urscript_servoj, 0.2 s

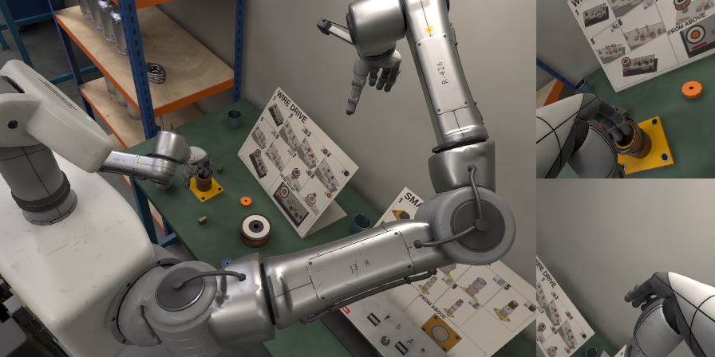R joints 93 60 -49 90 -105 96 -133, 646 -172 567, 0 0 -100, 100 0 0, 104, tips 9 -10 133, 25 112 135, 7 113 135, -11 113 131. L joints 20 45 -50 126 12 -89 70, 514 223 83, -9 3 -100, -99 -12 9, 60, tips 12 -10 134, 25 -86 135, 6 -86 135, -11 -44 71. Torso joints 877. Base. Camera -27 -405 1048, 55 36 -75, 63 -77 9
servoj([1.6182, 1.0441, -0.8469, 1.5666, -1.8330, 1.6729, -2.3212]) # right
rq_move(0) # right
set_thumb([0.009, -0.010, 0.133]) # right
set_index([0.025, 0.112, 0.135]) # right
set_middle([0.007, 0.113, 0.135]) # right
set_ring([-0.011, 0.113, 0.131]) # right
servoj([0.3412, 0.7882, -0.8767, 2.2004, 0.2139, -1.5453, 1.2217]) # left
rq_move(106) # left
set_thumb([0.012, -0.010, 0.134]) # left
set_index([0.025, -0.086, 0.135]) # left
set_middle([0.006, -0.086, 0.135]) # left
set_ring([-0.011, -0.044, 0.071]) # left
set_torso([0.877])
set_base([0.000, 0.000, 0.0000])

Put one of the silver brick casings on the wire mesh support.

servoj([0.3675, 0.7969, -0.8497, 2.2333, 0.2568, -1.5895, 1.2140]) # left
rq_move(107) # left
set_thumb([0.013, -0.012, 0.134]) # left
set_index([0.026, -0.089, 0.135]) # left
set_middle([0.006, -0.090, 0.135]) # left
set_ring([-0.011, -0.043, 0.071]) # left
